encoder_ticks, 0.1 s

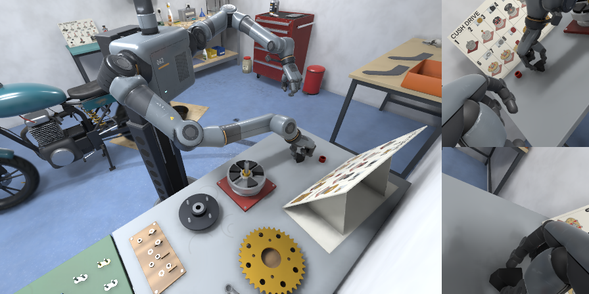R joints 51 10 -58 63 33 -48 25, 655 102 29, 2 3 -100, 80 59 3, 13, tips 16 24 124, 25 63 125, 6 44 72, -13 40 64. L joints 21 101 -32 118 106 -39 -18, 516 348 183, -1 -1 -100, -76 65 0, 21, tips 17 -20 108, 26 -72 109, 6 -44 75, -13 -40 66. Torso joints 733. Base. Camera 688 -622 668, -39 65 -66, 88 47 -6
2625,2157,1393,2768,2422,1501,2335,13,16,24,124,25,63,125,6,44,72,-13,40,64,2288,3194,1682,3391,3258,1605,1840,21,17,-20,108,26,-72,109,6,-44,75,-13,-40,66,733,0,0,2048

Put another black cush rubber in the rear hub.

2626,2157,1393,2767,2422,1501,2334,0,17,33,123,24,54,123,6,44,69,-13,40,61,2288,3193,1682,3391,3257,1605,1840,21,17,-20,108,26,-72,109,6,-44,75,-13,-40,66,733,0,0,2048
